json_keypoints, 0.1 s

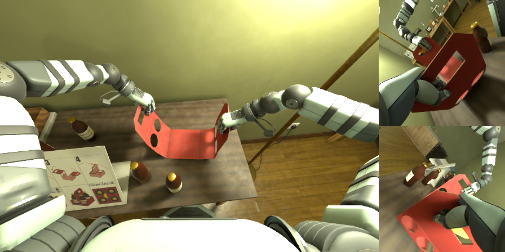R 435 -137 206, 2 18 -98, -6 98 18, 0, tips 13 35 104, 17 43 105, 6 42 105, -11 41 102. L 521 175 219, -3 -3 -100, 17 98 -3, 0, tips 13 -32 103, 17 -41 105, 4 -40 103, -11 -39 101. Base. Head 0 57. Camera 124 -1 735, 54 0 -84, 0 -100 0
{"right": {"points": [433.0, -158.5, 324.3, 435.4, -147.1, 204.5, 434.3, -127.5, 208.0], "thumb": [13.4, 34.6, 104.0], "index": [17.0, 43.4, 104.7], "middle": [5.6, 42.4, 104.5], "ring": [-10.7, 40.5, 102.2]}, "left": {"points": [524.7, 178.7, 338.5, 522.6, 185.0, 218.3, 519.2, 165.3, 219.0], "thumb": [12.7, -32.0, 103.3], "index": [17.5, -40.9, 104.9], "middle": [4.4, -40.4, 103.0], "ring": [-10.7, -38.9, 101.2]}, "base": [0.0, 0.0, 0.000], "head": [-0.001, 0.999]}

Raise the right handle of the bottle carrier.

{"right": {"points": [435.0, -132.5, 328.2, 437.2, -118.7, 208.6, 436.1, -99.1, 212.5], "thumb": [17.5, 68.0, 83.9], "index": [16.3, 24.3, 93.7], "middle": [4.5, 34.3, 100.3], "ring": [-9.0, 34.3, 99.4]}, "left": {"points": [522.8, 151.7, 340.8, 520.8, 158.1, 220.6, 517.5, 138.3, 221.3], "thumb": [15.5, -62.2, 86.3], "index": [15.6, -20.0, 92.8], "middle": [4.3, -34.5, 99.5], "ring": [-9.6, -35.0, 99.1]}, "base": [-0.1, 0.1, 0.000]}
